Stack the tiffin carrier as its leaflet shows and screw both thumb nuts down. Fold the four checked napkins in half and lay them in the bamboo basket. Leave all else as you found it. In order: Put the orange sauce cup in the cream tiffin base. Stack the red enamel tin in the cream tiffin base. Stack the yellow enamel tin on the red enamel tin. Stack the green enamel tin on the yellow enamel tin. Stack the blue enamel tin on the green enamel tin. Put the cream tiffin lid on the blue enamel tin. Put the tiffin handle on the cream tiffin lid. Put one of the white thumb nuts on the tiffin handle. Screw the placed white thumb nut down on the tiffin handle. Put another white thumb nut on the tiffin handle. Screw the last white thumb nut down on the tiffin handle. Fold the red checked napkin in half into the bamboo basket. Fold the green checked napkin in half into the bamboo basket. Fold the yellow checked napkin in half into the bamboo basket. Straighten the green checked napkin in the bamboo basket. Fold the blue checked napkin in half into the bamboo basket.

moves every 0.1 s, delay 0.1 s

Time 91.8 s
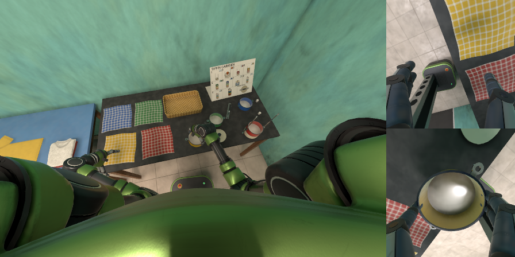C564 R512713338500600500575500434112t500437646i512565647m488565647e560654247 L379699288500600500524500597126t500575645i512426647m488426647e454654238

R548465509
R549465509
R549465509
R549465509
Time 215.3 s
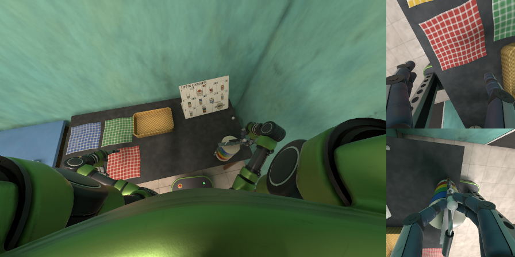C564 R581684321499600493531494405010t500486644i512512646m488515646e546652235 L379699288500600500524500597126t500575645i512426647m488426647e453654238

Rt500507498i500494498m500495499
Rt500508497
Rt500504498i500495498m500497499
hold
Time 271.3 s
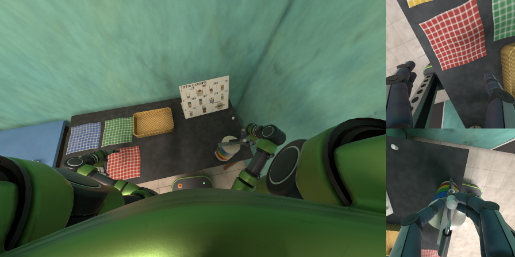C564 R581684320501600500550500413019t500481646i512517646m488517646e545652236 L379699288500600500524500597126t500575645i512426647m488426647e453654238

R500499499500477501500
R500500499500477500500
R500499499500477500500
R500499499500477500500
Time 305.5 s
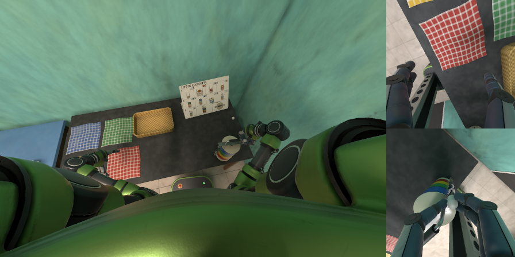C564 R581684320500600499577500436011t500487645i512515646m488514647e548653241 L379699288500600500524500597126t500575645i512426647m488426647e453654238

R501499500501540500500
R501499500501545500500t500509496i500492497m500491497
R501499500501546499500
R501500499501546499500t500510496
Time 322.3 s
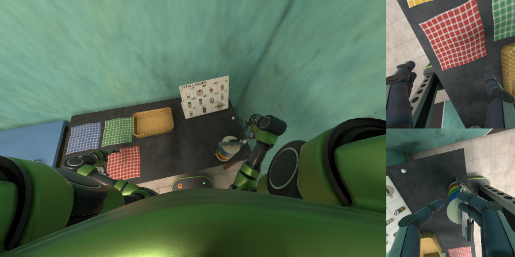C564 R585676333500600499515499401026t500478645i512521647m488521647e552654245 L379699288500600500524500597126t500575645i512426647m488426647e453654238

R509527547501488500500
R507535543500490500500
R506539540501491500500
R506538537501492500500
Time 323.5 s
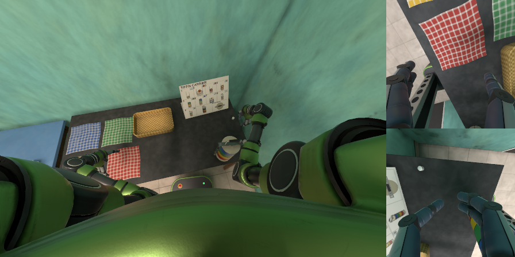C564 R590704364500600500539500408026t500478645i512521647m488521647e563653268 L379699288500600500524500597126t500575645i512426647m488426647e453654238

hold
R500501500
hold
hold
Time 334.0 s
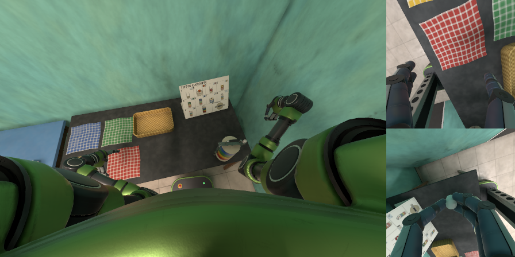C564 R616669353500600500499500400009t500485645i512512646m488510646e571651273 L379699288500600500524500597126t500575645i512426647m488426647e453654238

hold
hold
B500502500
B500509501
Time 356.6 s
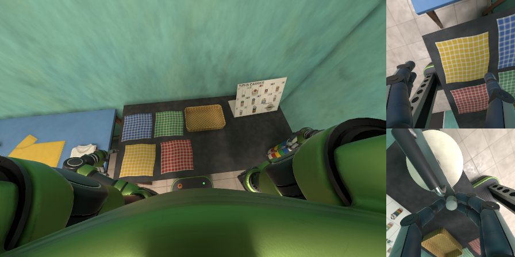C564 R648684315500600499474499403020t500481645i512517646m488518647e571653261 L379699288500600500524500597126t500575645i512426647m488426647e453654238

R499499499501468500500
R500499499500480500500
hold
hold
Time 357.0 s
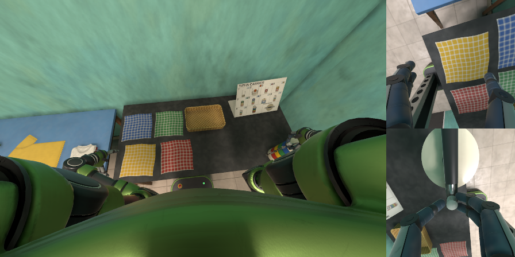C564 R648684315500600500508500400020t500481645i512517646m488518647e575652262 L378699288500600500524500597126t500575645i512426647m488426647e453654238

hold
hold
Rt500504500i500496500m500495500
hold
Rt500504500i500496500m500495500
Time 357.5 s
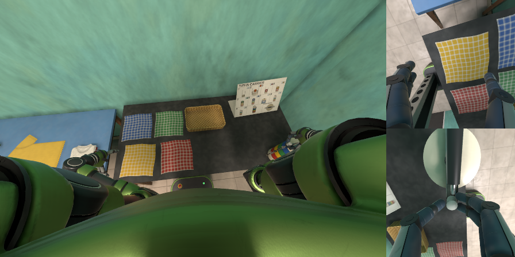C564 R648684315500600500510500400016t500483645i512516646m488516647e575652262 L379699288500600500524500597126t500575645i512426647m488426647e453654238

Rt500504500i500496500m500499499
Rt500499500i500496500
Rt500501500i500499500m500498499
Rt500505498i500497499m500493499
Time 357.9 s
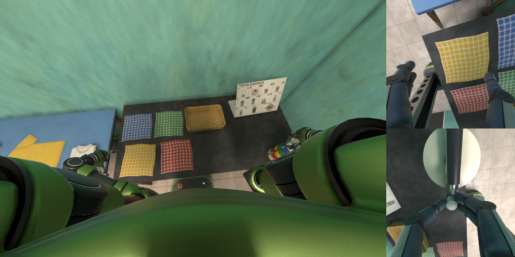C564 R648684315500600500510500400013t500484646i512513647m488515647e575652262 L379699288500600500524500597126t500575645i512426647m488426647e453654238

Rt500510496i500495497m500491497
Ri500494497
hold
Ri500494498m500493498
hold
R499499499501501500500
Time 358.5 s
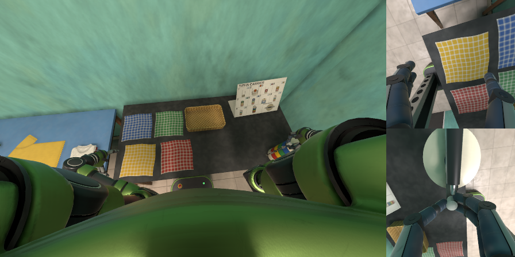C564 R648684315500600500510500400010t500486645i512512646m488513647e575652262 L379699288500600500524500597126t500575645i512426647m488426647e453654238

R499499499501504500500
R500500499500509500500
R500500499500516500500
R500499499500521500500
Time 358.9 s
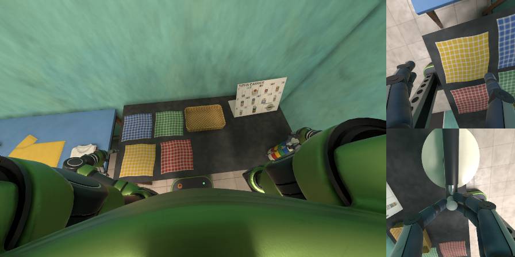C564 R648684315500600500501500400009t500486645i512512646m488513647e574652262 L379699288500600500524500597126t500575645i512426647m488426647e453654238

R500499499500524500500
R500500499500525500500
R500500499500525500500
R500499499501526499500
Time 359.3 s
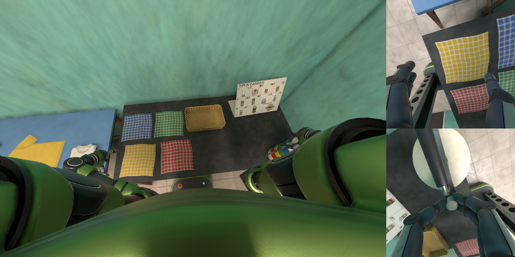C564 R649684315500600499474499404009t500486645i512512646m488513647e571653260 L379699288500600500524500597126t500575645i512426647m488426647e453654238

R500499499501526499500
R500499499500526499500
R501500499500525500500
R501500499500524500500
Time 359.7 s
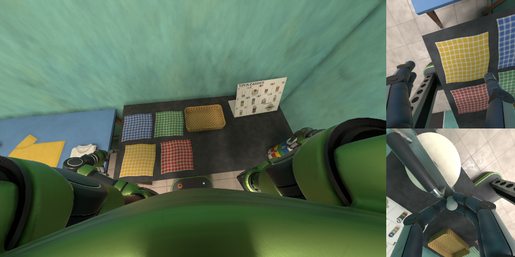C564 R649684315500600500447500415009t500486645i512512646m488513647e568654259 L379699288500600500524500597126t500575645i512426647m488426647e453654238

R500499499500520500500
R500499499500516499500
hold
hold
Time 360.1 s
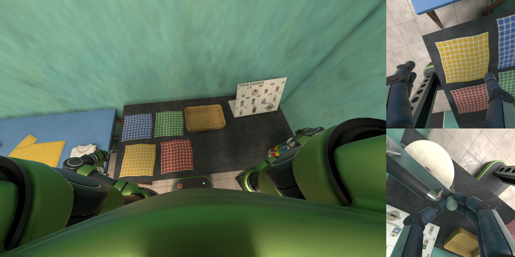C564 R649684315500600500431500427009t500486645i512512646m488513647e566654259 L379699288500600500524500597126t500575645i512426647m488426647e453654238

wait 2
Rt500507498
Rt500503499i500498499m500497499
Rt500499500i500501500m500501500
Rt500498500i500502500m500502500
Rt500497500i500503500m500503500
R500500499
Ri500502500m500502500
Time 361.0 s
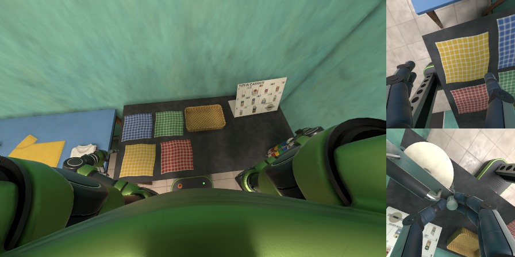C564 R649684315500600500430500428016t500483645i512516646m488517647e566654259 L379699288500600500524500597126t500575645i512426647m488426647e453654238

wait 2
Ri500501500m500501500
Rt500499500
R500499499500494500500i500501500
R500499499500485500500t500498500
R499499499500473500500i500501500
R499499499500463501500
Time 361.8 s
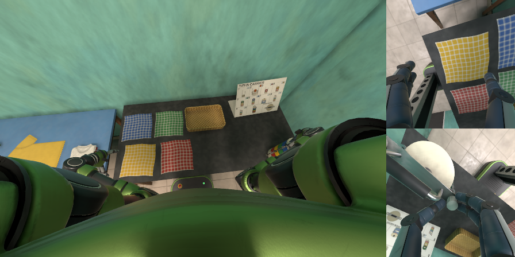C564 R649684315500600499437500422019t500481645i512517646m488518647e567654259 L379699288500600500524500597126t500575645i512426647m488426647e453654238

R499499499501456501500
R499499500501453500500
R499499500501456500500
R499499500501462500500
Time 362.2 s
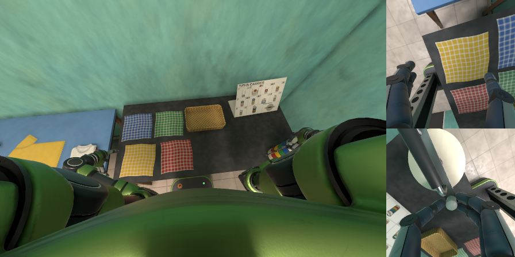C564 R648684315500600499481500402020t500481645i512518646m488518647e572653261 L379699288500600500524500597126t500575645i512426647m488426647e453654238

R500498499501474500500
hold
R500499499500494500500
R499499499
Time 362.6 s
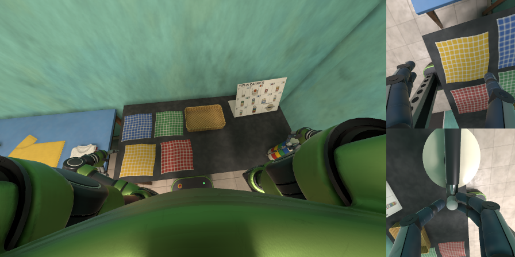C564 R648684315500600500509500400020t500481645i512518646m488518647e575652262 L378699288500600500524500597126t500575645i512426647m488426647e453654238

hold
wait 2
Ri500499500m500497499
Rt500504500i500496500m500494499
Rm500494500
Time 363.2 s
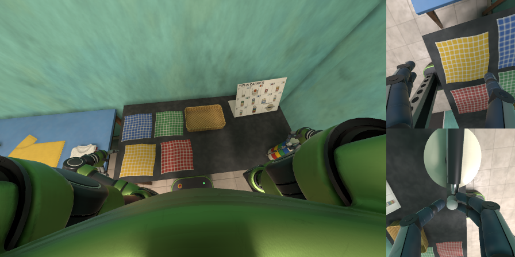C564 R648684315500600500510500401019t500481645i512517646m488517647e575652262 L379699288500600500524500597126t500575645i512426647m488426647e453654238

Ri500496500m500498500
Rt500504501i500496501m500501500
Rt500504500i500495500
Rt500500499i500499499m500497499
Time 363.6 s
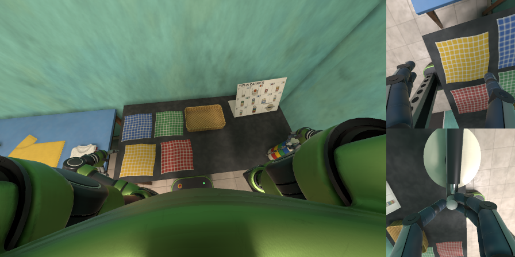C564 R648684315500600500510500401013t500485646i512514647m488515647e575652262 L379699288500600500524500597126t500575645i512426647m488426647e453654238

R500500499t500504497i500495497m500493498
Rt500509496i500492496m500490497
Rt500511496i500491497m500490497
Rt500507498i500494498m500494498
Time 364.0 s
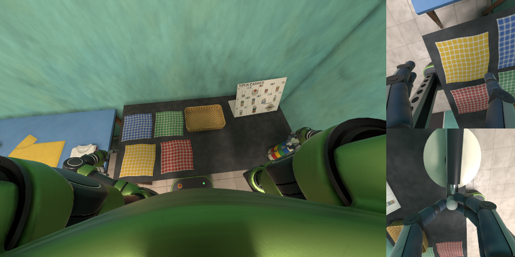C564 R648684315500600500510500401010t500486644i512513646m488513646e575652262 L379699288500600500524500597126t500575645i512426647m488426647e453654238

hold
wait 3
R500499499500503500500
R500500499500507500500
R500500499500513500500
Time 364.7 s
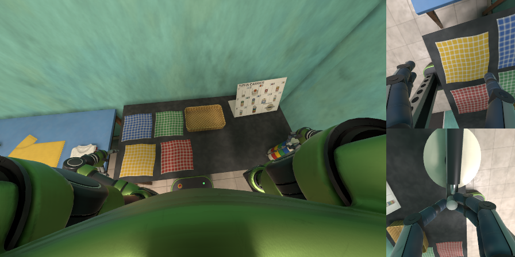C564 R648684315500600500509500400010t500486645i512513646m488513647e575652262 L379699288500600500524500597126t500575645i512426647m488426647e453654238

R500500499500519500500
R500500499500523500500
R500500499500525500500
R500500499501525500500
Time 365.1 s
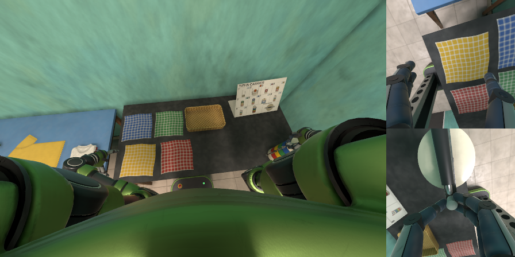C564 R649684315500600499488499401010t500486645i512513646m488513647e572653261 L379699288500600500524500597126t500575645i512426647m488426647e453654238

R501500499501525500500t500507497
R501500499500526500500i500494498m500494498
R501500499500526500500
R500500499500526499500
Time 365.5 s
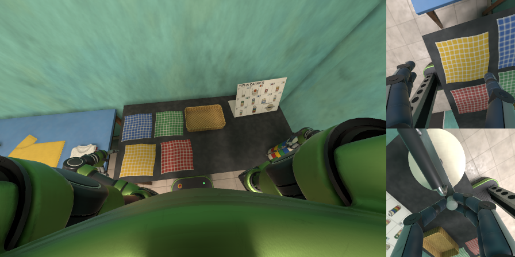C564 R649684315499600500460500408009t500486644i512513646m488513647e569653260 L379699288500600500524500597126t500575645i512426647m488426647e453654238

R501500498500525499500
R501500498500522499500
R501500499500518500500
R500500499500512500500
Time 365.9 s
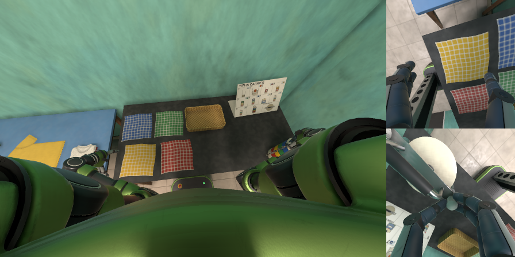C564 R649684315500600500436500423009t500487644i512513646m488513647e567654259 L379699288500600500524500597126t500575645i512426647m488426647e453654238

hold
hold
hold
hold
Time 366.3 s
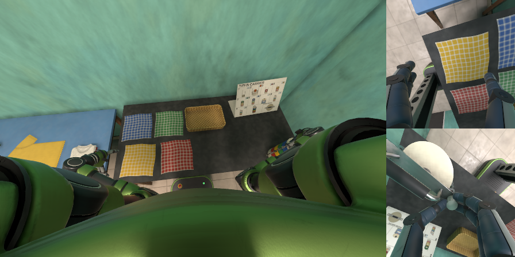C564 R649684315500600500431500428010t500486645i512513646m488513647e566654259 L379699288500600500524500597126t500575645i512426647m488426647e453654238

Rt500504499i500496499m500496499
Rt500501500i500499500m500499500
Rt500499500i500501500m500501500
Rt500498500i500502500m500502500
Rt500497500i500503500m500503500
hold
Rt500499500
hold
Ri500501500m500502500
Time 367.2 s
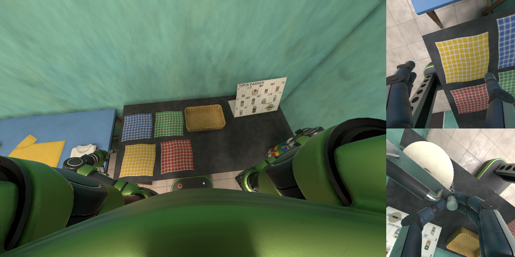C564 R649684315500600500431500428018t500483645i512517647m488518647e566654259 L379699288500600500524500597126t500575645i512426647m488426647e453654238

Rt500499500i500502500
R500499499500498500500
R500499499500490500500t500498501
R500499499500480500500
R499499499501468500500
R499499499501459500500
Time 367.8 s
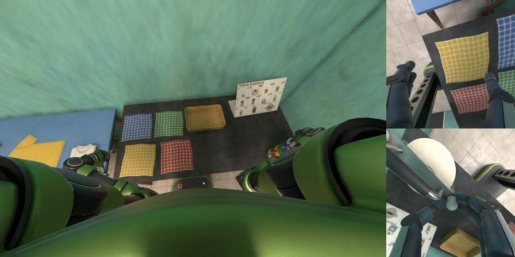C564 R649684315500600499445499416021t500481646i512518647m488518647e568654259 L379699288500600500524500597126t500575645i512426647m488426647e453654238

R499499500501454500500
R499498500501454500500
R499498500501459500500
R499499499500468500500
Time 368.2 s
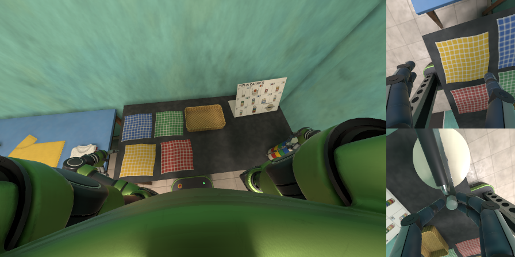C564 R648684315500600500492500400021t500481646i512518647m488518647e573653261 L379699288500600500524500597126t500575645i512426647m488426647e453654238

R500499499500480500500
hold
hold
hold
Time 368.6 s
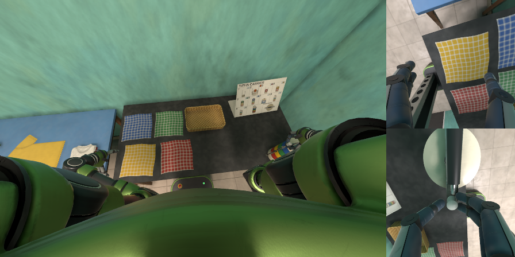C564 R648684315500600500510500400021t500481646i512518647m488518647e575652262 L379699288500600500524500597126t500575645i512426647m488426647e453654238

hold
Rt500506500i500495500m500494500
hold
Rt500506500i500495500m500494500
Rt500501499i500495500m500499499
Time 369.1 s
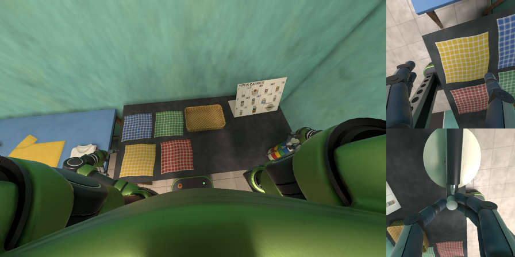C564 R648684315500600500510500400012t500485646i512514647m488515648e575652262 L379699288500600500524500597126t500575645i512426647m488426647e453654238

Rt500502499i500499500m500497499
Rt500507497i500496498m500494497
Rt500512496i500494497m500490497
Rt500511496i500493497m500491497
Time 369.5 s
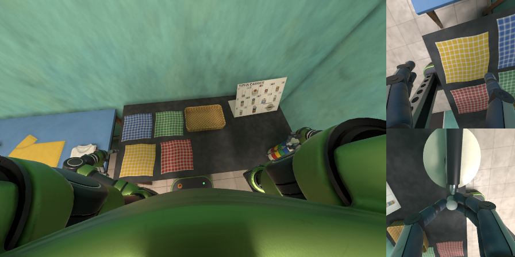C564 R648684315500600500510500400010t500486645i512513646m488514647e575652262 L379699288500600500524500597126t500575645i512426647m488426647e453654238

hold
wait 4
R499499499500504500500
R500500499500510500500
R500500499500516500500
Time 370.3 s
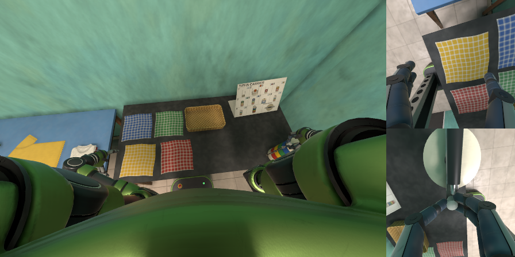C564 R648684315500600500507500400009t500487645i512513646m488513647e575652262 L379699288500600500524500597126t500575645i512426647m488426647e453654238

R500500499501521500500
R500499498501524500500
R500500498500525500500
R500500499500525500500
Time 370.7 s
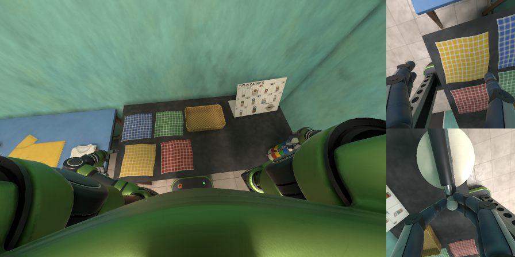C564 R649684315500600500484500401009t500487645i512513646m488513647e571653261 L379699288500600500524500597126t500575645i512426647m488426647e453654238

R500500499500525499500
R500499499500526499500
R500499498500526499500
R501500498500526500500t500510496i500493497m500491497
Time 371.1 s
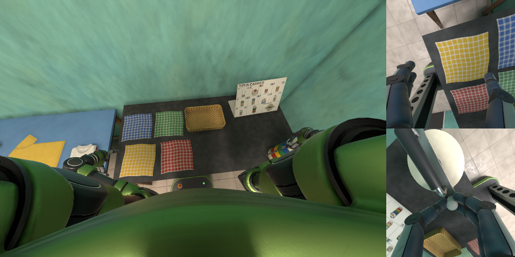C564 R649684315500600500456500410009t500487645i512513646m488513647e568654260 L379699288500600500524500597126t500575645i512426647m488426647e453654238

R501500498501524500500t500511496i500492497
R500500499500520500500t500509496i500494497m500492497
R500499499500515499500i500494498
R500499499500509499500
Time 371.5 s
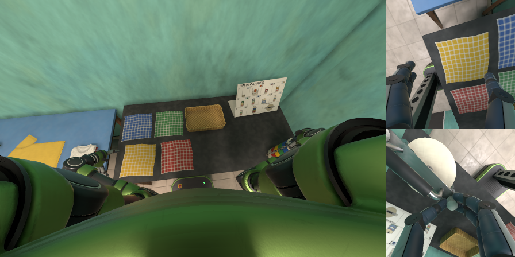C564 R649684315500600500435500424009t500487645i512513646m488513647e567654259 L379699288500600500524500597126t500575645i512426647m488426647e453654238

Rt500509497
R500499499500502500500
hold
hold
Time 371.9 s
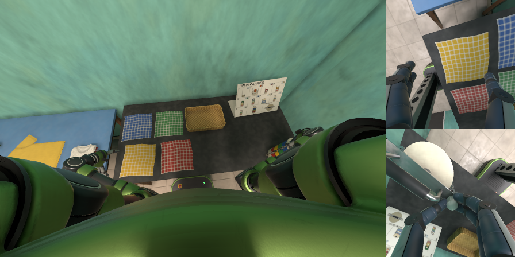C564 R649684315500600500430500428009t500487645i512513646m488513647e566654259 L379699288500600500524500597126t500575645i512426647m488426647e453654238

Rt500508497m500493498
Rt500504499i500497499m500497499
Rt500499500i500501500m500501500
Rt500498500i500502500m500502500
R500500499t500497500i500503500m500503500
Rt500496500i500504500m500504500
hold
Ri500501500
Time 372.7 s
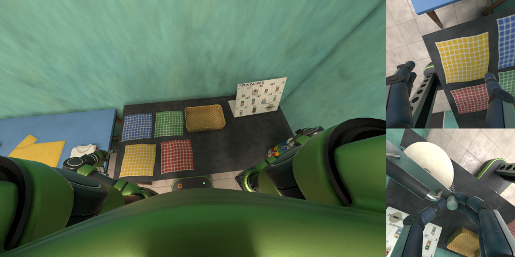C564 R649684315500600500430500428018t500483646i512517646m488517647e566654259 L379699288500600500524500597126t500575645i512426647m488426647e453654238

hold
Rt500499500m500500499
Ri500501500
R499499499500494500500
R499499499500485500500
R499499499500473500500
